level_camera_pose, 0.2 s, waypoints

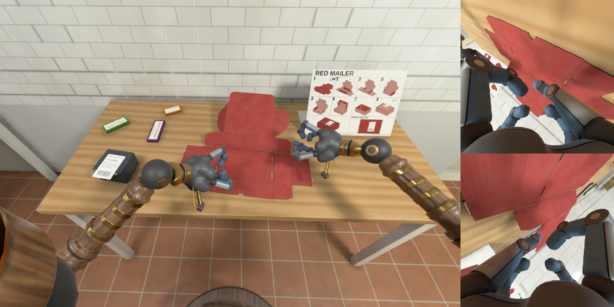R 278 633 608, -65 48 59, -37 -88 31, 15, tips 0 0 179, 35 0 132, 0 34 132, -34 0 132. L -29 646 465, 60 64 48, -40 76 -51, 15, tips 0 0 179, 34 0 132, 0 -34 132, -35 0 132. Base. Camera 728, 0 76 66, 100 0 0
R569658402435548559463412531015t500500500i500500500m500500500r500500500 L493661366560564548460576449015t500500500i500500500m500500500r500500500 B500500500

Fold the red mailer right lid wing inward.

R575659412429543555464410524016 L501664363556563554461578450015
